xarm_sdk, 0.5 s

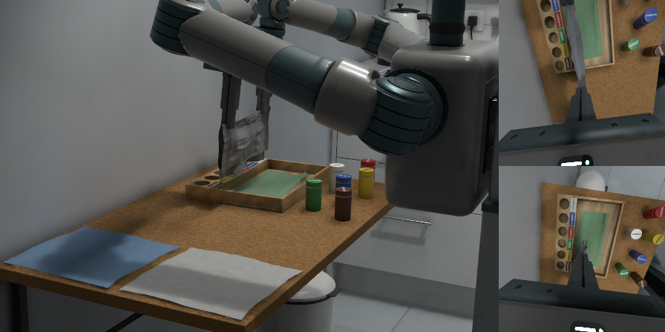R 569 -291 972, 9 1 -100, -100 -2 -9, 2. L 565 -102 971, 9 0 -100, -100 -2 -9, 2. Base. Camera -316 1546 1365, 43 -86 -26, -89 -45 1
right.set_servo_cartesian([569.3, -291.1, 971.9, -174.7, 0.5, -88.9])
right.set_gripper_position(13)
left.set_servo_cartesian([565.3, -102.0, 971.0, -174.6, 0.2, -88.9])
left.set_gripper_position(13)
base.move(0.0, 0.0, 0.0)

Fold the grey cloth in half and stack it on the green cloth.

right.set_servo_cartesian([648.5, -374.4, 950.4, -171.7, 0.0, -87.9])
right.set_gripper_position(0)
left.set_servo_cartesian([643.0, -184.7, 948.5, -171.7, -0.1, -87.9])
left.set_gripper_position(0)
